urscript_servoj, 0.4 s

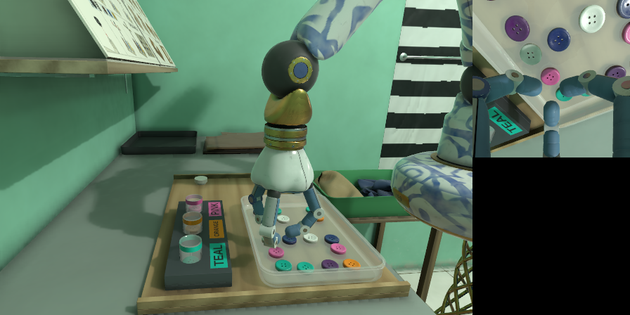R joints -34 41 -15 100 14 41 -113, 501 189 843, 0 0 -100, -58 81 0, 22, tips 0 -19 132, 16 9 131, -16 10 131. Torso joints 523. Base. Camera 569 592 1092, 0 -96 -28, -100 0 2
servoj([-0.6013, 0.7105, -0.2586, 1.7492, 0.2518, 0.7132, -1.9805])
rq_move(216)
set_thumb([0.000, -0.019, 0.132])
set_index([0.016, 0.009, 0.131])
set_middle([-0.016, 0.010, 0.131])
set_torso([0.523])
set_base([0.000, 0.000, 0.0000])

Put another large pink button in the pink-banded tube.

servoj([-0.6061, 0.7440, -0.2689, 1.7466, 0.2819, 0.6891, -2.0082])
rq_move(210)
set_thumb([0.000, -0.020, 0.132])
set_index([0.018, 0.010, 0.133])
set_middle([-0.018, 0.010, 0.133])
